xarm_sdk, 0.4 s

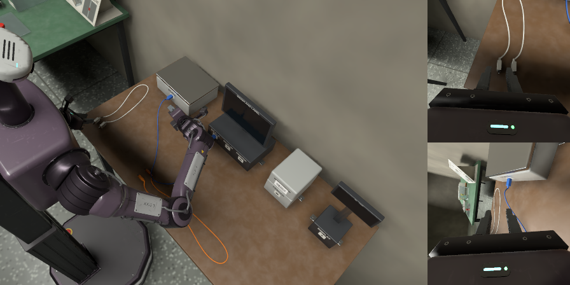R 556 39 951, 23 86 -45, 26 -50 -83, 30. L 285 302 861, 68 14 -72, 20 -98 0, 30. Base. Camera 37 -641 2069, 41 34 -85, 73 -68 8
right.set_servo_cartesian([555.5, 39.0, 950.8, -118.4, -20.1, -4.4])
right.set_gripper_position(230)
left.set_servo_cartesian([284.7, 302.0, 861.2, -179.9, -43.7, 11.3])
left.set_gripper_position(230)
base.move(0.0, 0.0, 0.0)

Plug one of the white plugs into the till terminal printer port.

right.set_servo_cartesian([556.2, 39.0, 950.4, -118.4, -20.0, -4.4])
left.set_servo_cartesian([303.6, 303.8, 826.4, -179.8, -44.0, 11.2])
base.move(0.2, 0.0, 0.0)
